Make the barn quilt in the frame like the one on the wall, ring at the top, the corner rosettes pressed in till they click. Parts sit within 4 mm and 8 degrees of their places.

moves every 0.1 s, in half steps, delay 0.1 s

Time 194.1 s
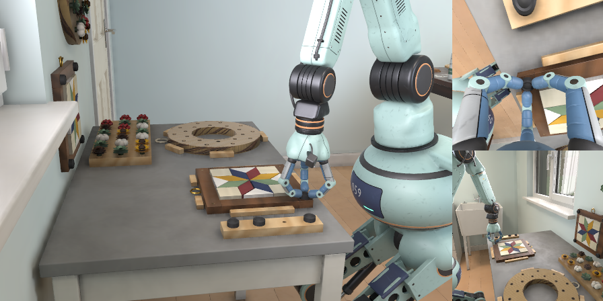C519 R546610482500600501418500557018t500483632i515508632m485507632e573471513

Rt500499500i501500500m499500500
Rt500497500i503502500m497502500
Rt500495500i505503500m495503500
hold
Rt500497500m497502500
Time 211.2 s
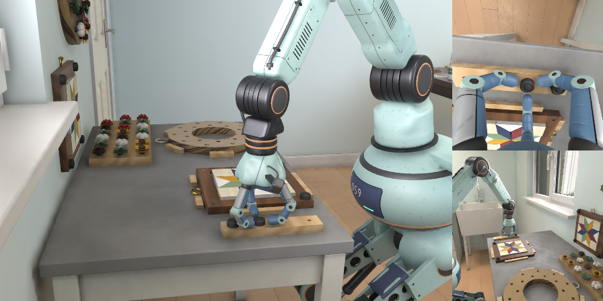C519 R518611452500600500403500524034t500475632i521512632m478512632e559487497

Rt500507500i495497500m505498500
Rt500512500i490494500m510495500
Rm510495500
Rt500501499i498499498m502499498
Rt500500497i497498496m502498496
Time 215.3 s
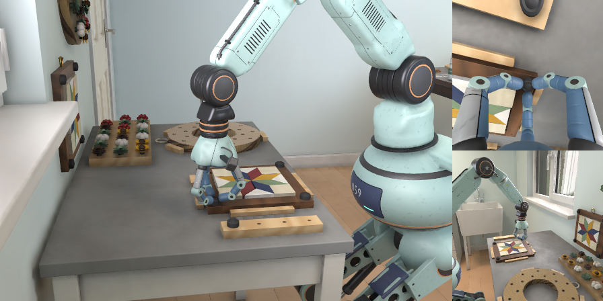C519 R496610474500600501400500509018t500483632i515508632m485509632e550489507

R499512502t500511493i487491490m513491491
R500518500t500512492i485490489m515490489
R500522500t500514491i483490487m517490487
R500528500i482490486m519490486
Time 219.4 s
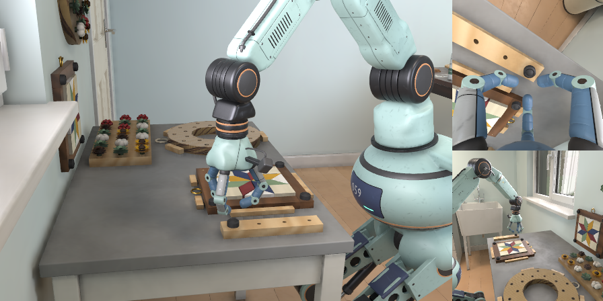C519 R505605450500600501403500476034t500475632i521513632m478512632e555490497

R501506498498496499500
R500500500
hold
hold
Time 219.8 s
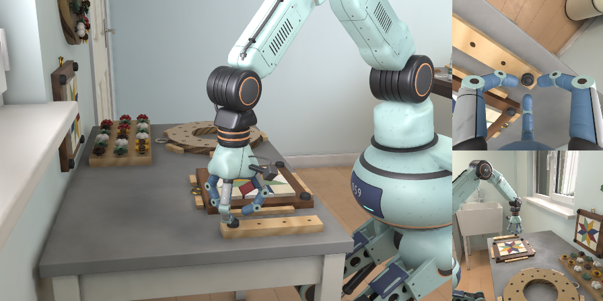C519 R506607449500600500404500473034t500475632i521513632m478512632e555490497

R500506500
R500512500
R500518500
R500520500
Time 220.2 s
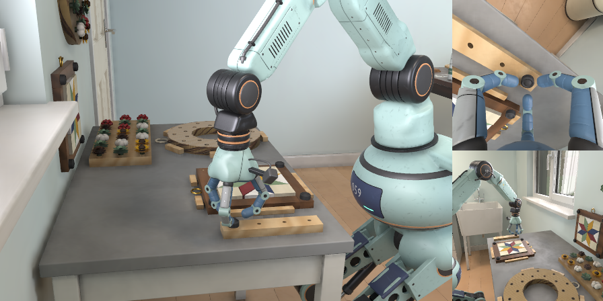C519 R506609449500600500404500473034t500475632i521513632m478512632e554492496

R500514500
R500506500
hold
Rt500507500i495497500m505497500
Rt500512500i490494500m510494500
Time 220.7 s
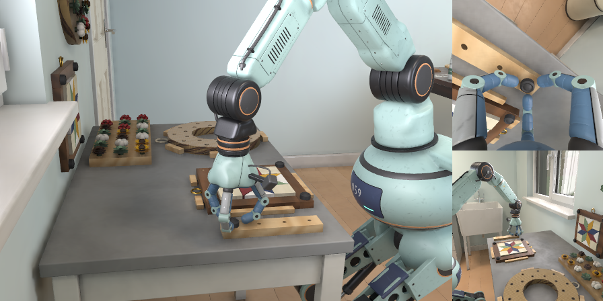C519 R506611449500600500404500473034t500475632i521513632m478512632e553493495

hold
Rt500501499i498498499m502499499
Rt500501497i497498496m503499496
Rm503498496
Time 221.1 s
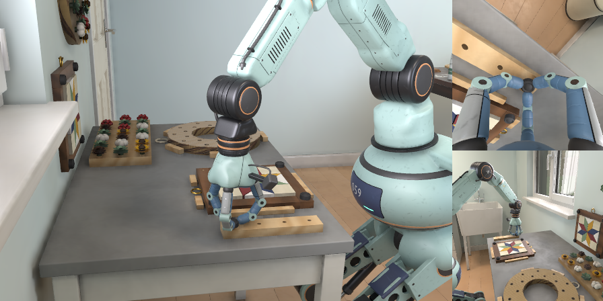C519 R506611449500600500404500473020t500483633i516509633m484509633e553493495

Rt500504498i495497497m505497497
Rt500503500i497498500m503498500
Ri497498499m503498499
Rt500503499i496498498m504498499
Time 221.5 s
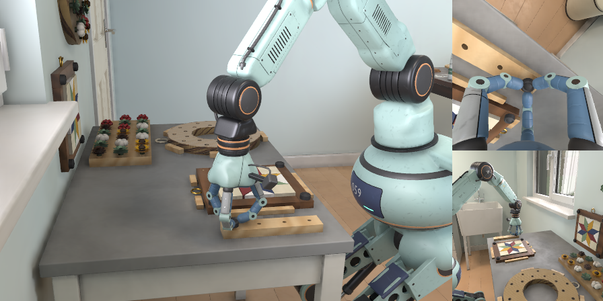C519 R506611449500600500404500473018t500483632i515509632m485508631e554492495

hold
R500502500
R500492500
R499478502
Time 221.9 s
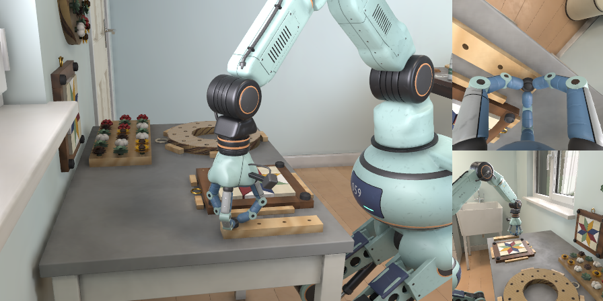C519 R506610449500600500404500473018t500483632i515509632m485508632e554492496

R495464517499498502500
R491460537499496502500
R485466566500494500500
R478478589501494498500
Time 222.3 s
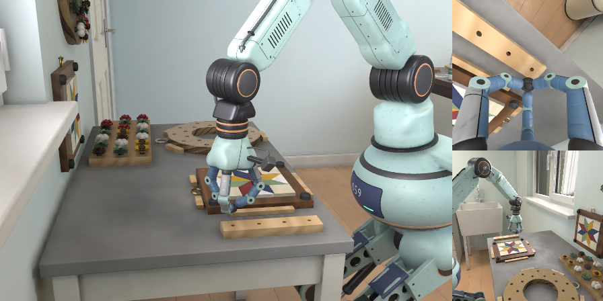C519 R504602457500600500405500470018t500483632i515509632m485509632e556486502

R474488600501496498500
R474494602500496500500
R476498604500494500500
R474498605500494500500
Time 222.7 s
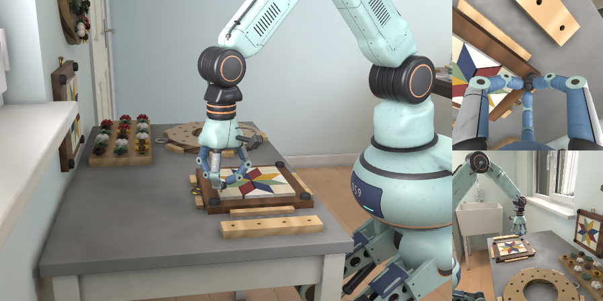C519 R498601480500600499406500466018t500483632i515509632m485509632e556482512

R473500604502494501500
R474500602503494500500
R474500602
R476502601500496500500
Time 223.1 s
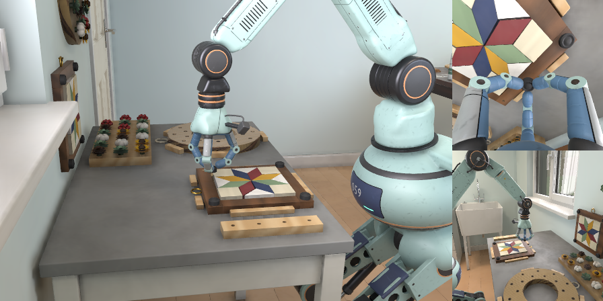C519 R493601500500600500407500463018t500483632i515509632m485509632e555480519

R477504597500494500500
R477506587502494501500
R483510568502494501500i497497498m504497497
R489512546
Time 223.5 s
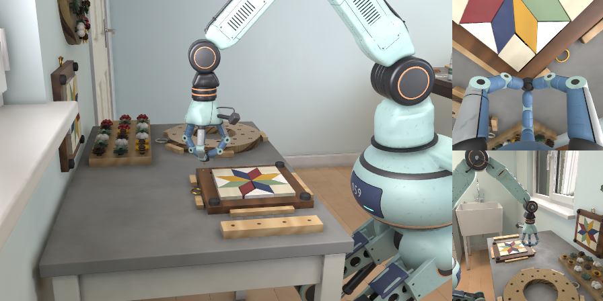C519 R488602521500600499409500458018t500483632i515509632m485509632e552481528

R494508522503498500500
hold
hold
hold
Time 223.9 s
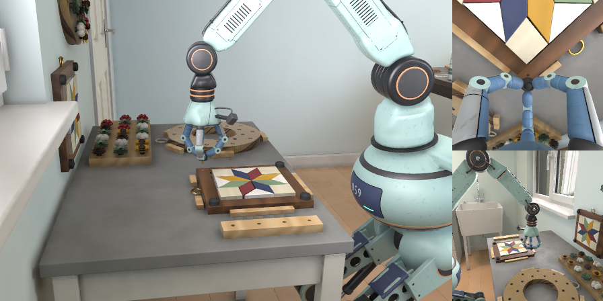C519 R487603524500600500409500458018t500483632i515509632m485508632e551482529

hold
R499512502
R499524502
R499524502
R500518500
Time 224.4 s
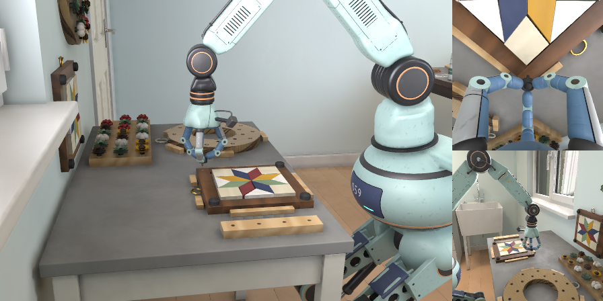C519 R487606524500600500409500458018t500483632i515509632m485508632e549484529

R500514500
R500514500
R500512500
R500508500m503496497
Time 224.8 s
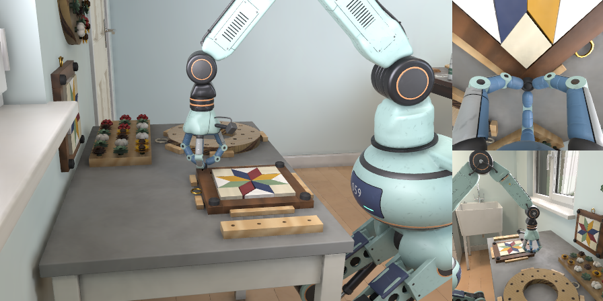C519 R487610524500600500409500458018t500483632i515509632m485508632e547485529

hold
hold
R500504500t500505497i495496497m505495496
R500510500t500510494i489493493m511492492
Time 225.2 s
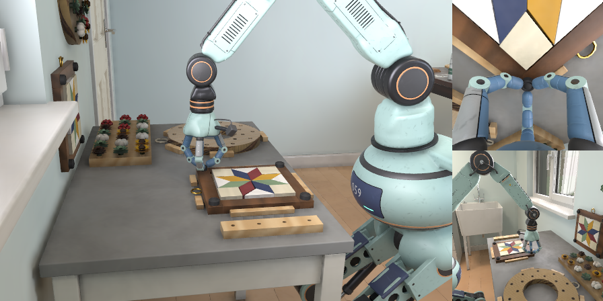C519 R487610524500600500409500458018t500483632i515508632m485508632e547485529

R500514500t500515490i483490487m517489486
R500518500
R500524500
R500528500t500514491i482490486m518490486
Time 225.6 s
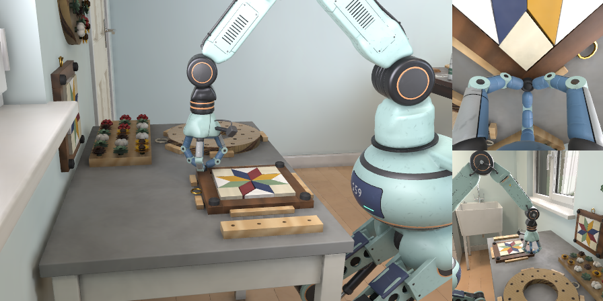C519 R487611524499600500409500458018t500483631i515509631m485508631e547486529

R500530500
R500532500
hold
hold
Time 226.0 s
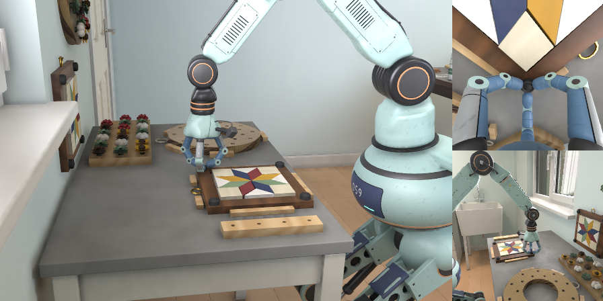C519 R487611524499600500409499458019t500483630i515509630m485508630e547486528

R500520500
R500512500
R500504500
R500498500
R500494500
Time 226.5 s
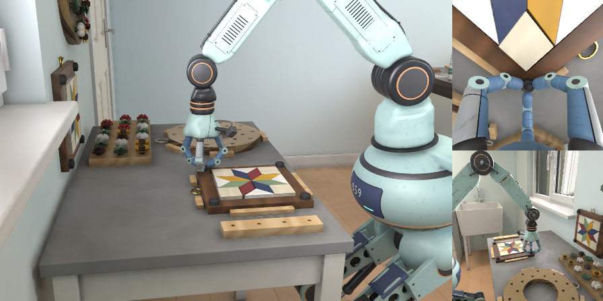C519 R487611524500600500409500458018t500483631i515509631m485509631e547485529

R500492500
hold
hold
hold
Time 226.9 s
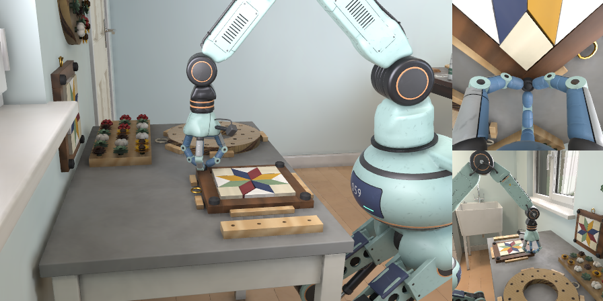C519 R487610524500600501409500458018t500484632i515509632m485509632e547485529

R499502502t500511493i485491489m515492489
R499504502t500508495i490494493m510494493
R500502500t500503499i496498498m504498498
R500502500t500499500i501501500m499501500
Rt500497500i503502500m497502500
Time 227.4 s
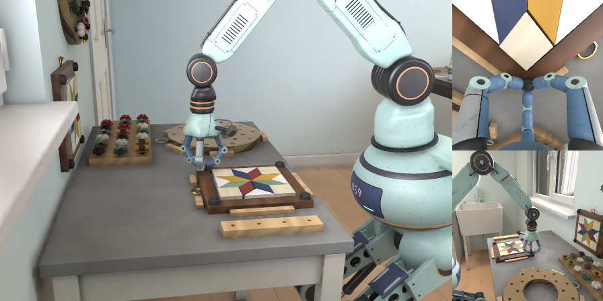C519 R487610525500600500409500458018t500483632i515509632m485509632e547485529

Rt500495500i505503500m495503500
Rt500494500i503502500m496502500
Rt500496500i502501500
R500500500
Ri501500501m499500501
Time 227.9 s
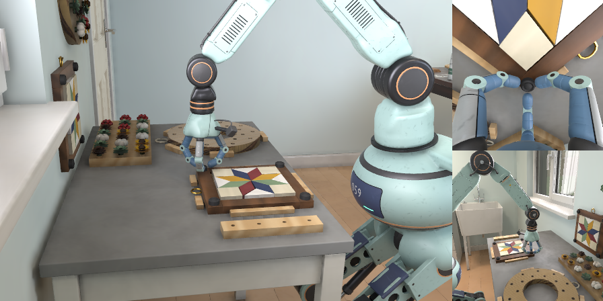C519 R487611525500600500409500458029t500477632i519511632m480511632e547485529

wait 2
R500488500
R500476500t500496501i504502500m497503500
R500464500
R500456500t500495500i505503500m496503500
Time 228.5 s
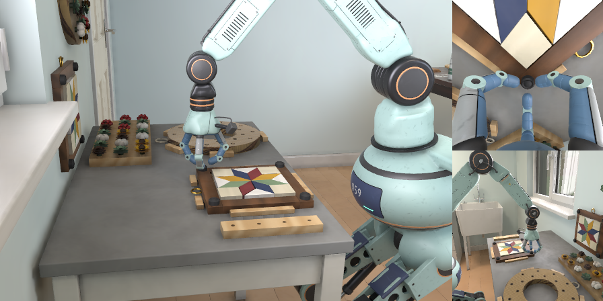C519 R487608525500600500409500458031t500476632i520511633m480511633e548484529

R500442500t500492504i513508510m487508510
R500434500t500485511i514508512m486508512
R500434500t500483513
R500442500i508505506m491504506
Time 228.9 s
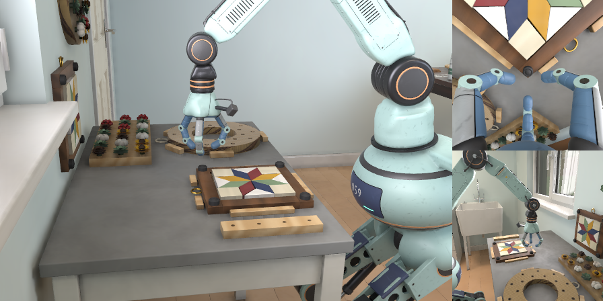C519 R487594525500600500409500458061t500463640i534520642m466520643e556478529

R500454500498500499500m495502503
R500468500t500498501
R500484500
R498496499
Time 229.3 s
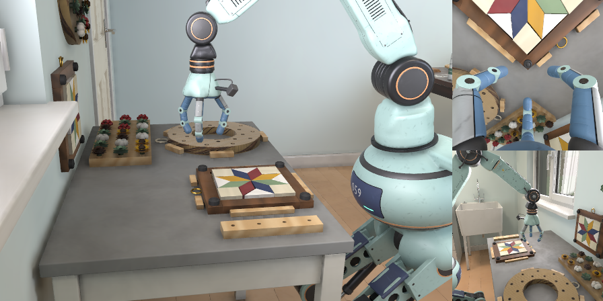C519 R487585525500600500409500458076t500454647i540523646m460523647e560475530

hold
hold
R517506499500504503500
R537510498500510506500
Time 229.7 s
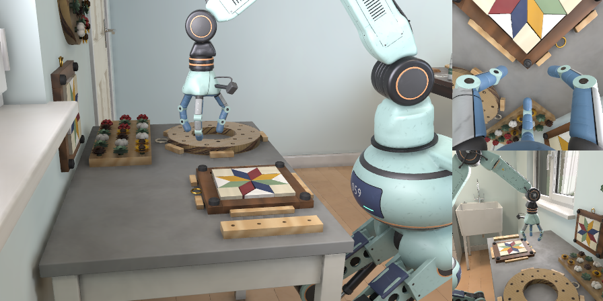C519 R487585524500600500409500458076t500454647i540523647m460523647e561475530

R556514496499512507500
R572520494498512506500
R579526492498512506500
R583530493498512506500
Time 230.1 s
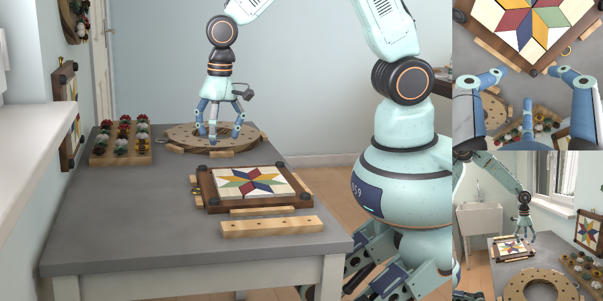C519 R498588524495600499406495465076t500454647i540523647m460523647e568470530

R586534493498512506500
R583536493499510504500
R573538492499510504500
R562538493498512506500
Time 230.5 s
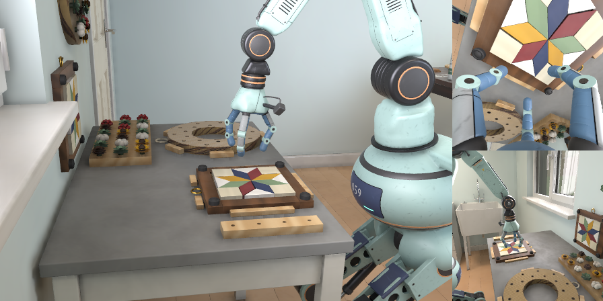C519 R518597522490599498404490474076t500454647i540523647m460523647e578466530

R542534497498512506500
R528528498496510505500
R514514499499506502500
hold
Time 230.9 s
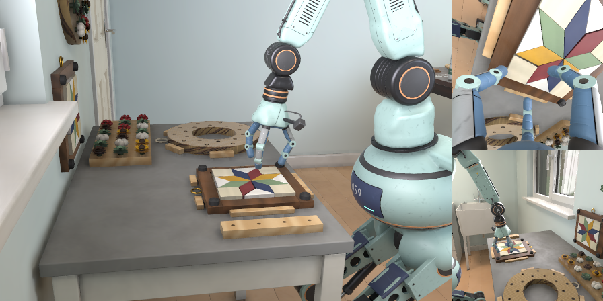C519 R526603521486599497403485482076t500454647i540523647m460523647e578466530

R500500500500500500500
hold
hold
R498510499
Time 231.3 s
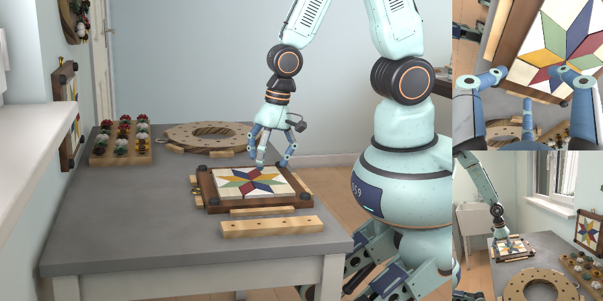C519 R526603521486599497403485483076t500454647i540523647m460523647e578466530

R498520499
R498516499
R498506499
R497502500
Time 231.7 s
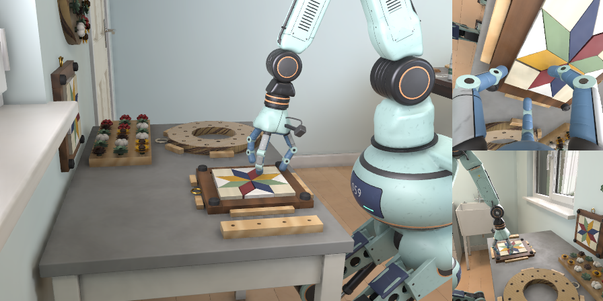C519 R526606521486599498403486483076t500454647i540523647m460523647e575467529

R494500500
hold
R496500499
hold
